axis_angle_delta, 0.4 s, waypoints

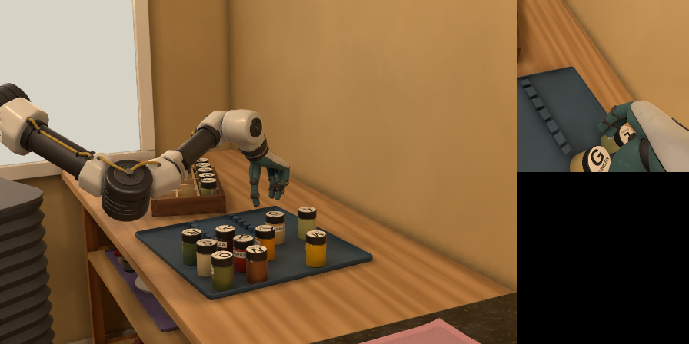R 514 -522 117, 0 0 -100, 100 2 0, 58, tips 15 10 124, 24 83 125, 6 84 125, -10 40 66, -22 39 59. Base. Camera -818 -1530 637, 76 59 -26, 61 -79 -1

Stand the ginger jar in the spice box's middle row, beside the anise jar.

position: 0.5 -2.3 -1.2; rotation: 0.01 -0.04 1.00 7.1; gripper: 5.8; thumb: 0.0 0.0 0.0; index: 0.0 0.1 0.0; middle: 0.0 0.1 0.0; ring: 0.0 0.0 0.0; little: 0.1 0.0 0.0
base: 0.0 0.0 0.0
